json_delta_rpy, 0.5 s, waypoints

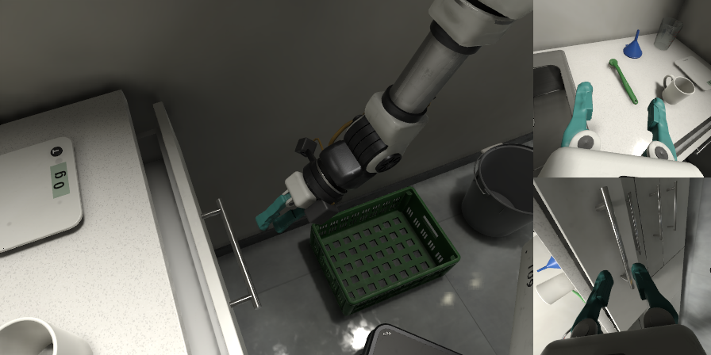R 476 -102 860, 54 54 -64, -45 -45 -77, 25. L 394 378 1150, 88 22 -41, 20 -97 -11, 72. Camera 354 131 1408, 25 -47 -85, -91 -41 -5

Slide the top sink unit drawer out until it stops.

{"right": {"position": {"x": 44.6, "y": 45.8, "z": -54.4}}, "left": {"position": {"x": -0.1, "y": 0.1, "z": 0.0}, "rotation": {"roll": 0.0, "pitch": -0.1, "yaw": 0.0}}}
